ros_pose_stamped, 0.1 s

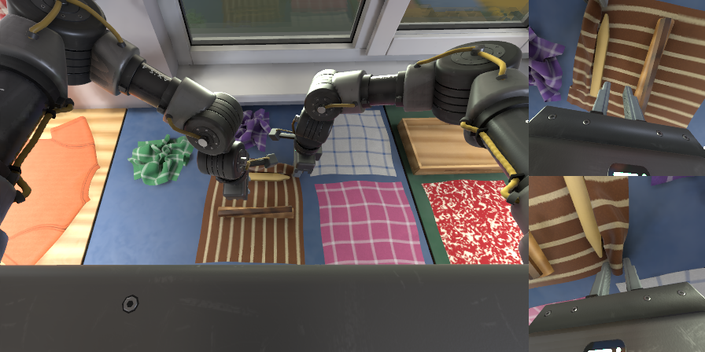R 498 -97 801, 1 9 -100, 100 -5 0, 24. L 417 49 857, 21 -14 -97, -98 3 -21, 24. Base. Head 0 62. Camera 115 0 1475, 47 0 -88, 0 -100 0
right_pose: {position: {x: 0.4979, y: -0.0974, z: 0.8008}, orientation: {x: -0.722, y: -0.690, z: -0.032, w: 0.028}}
right_gripper: {position: 0.0236}
left_pose: {position: {x: 0.4174, y: 0.0486, z: 0.8575}, orientation: {x: -0.685, y: 0.718, z: -0.124, w: 0.025}}
left_gripper: {position: 0.0236}
base: {forward: 0.0000, left: 0.0000, turn_left: 0.000}
head: {pan: -0.001, tilt: 1.081}

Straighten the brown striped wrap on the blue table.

right_pose: {position: {x: 0.4980, y: -0.0975, z: 0.8007}, orientation: {x: -0.722, y: -0.691, z: -0.032, w: 0.028}}
right_gripper: {position: 0.0196}
head: {pan: -0.004, tilt: 1.082}
